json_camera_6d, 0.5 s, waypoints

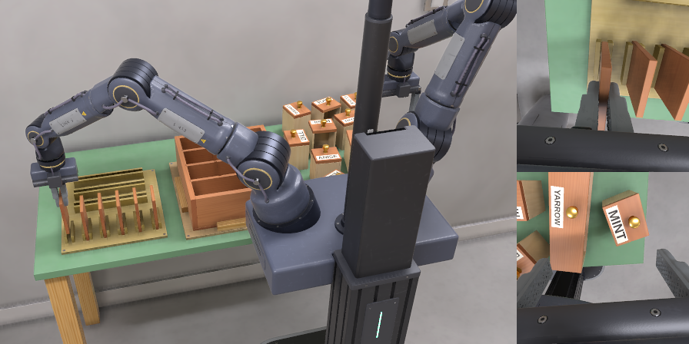R 389 -168 1751, 0 81 59, 96 -16 21, 110. L -526 78 1622, 0 80 60, 97 -15 20, 8. Base. Camera 1147, 0 -81 -59
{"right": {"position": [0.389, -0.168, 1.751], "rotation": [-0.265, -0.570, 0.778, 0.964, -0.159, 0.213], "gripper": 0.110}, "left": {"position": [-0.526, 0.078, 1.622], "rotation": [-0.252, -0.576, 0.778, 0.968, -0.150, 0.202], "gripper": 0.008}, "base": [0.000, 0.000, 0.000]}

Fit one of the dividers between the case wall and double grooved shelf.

{"right": {"position": [0.389, -0.168, 1.751], "rotation": [-0.265, -0.570, 0.778, 0.964, -0.158, 0.213], "gripper": 0.110}, "left": {"position": [-0.489, -0.023, 1.585], "rotation": [-0.252, -0.576, 0.777, 0.968, -0.149, 0.203], "gripper": 0.000}, "base": [0.000, 0.000, 0.000]}
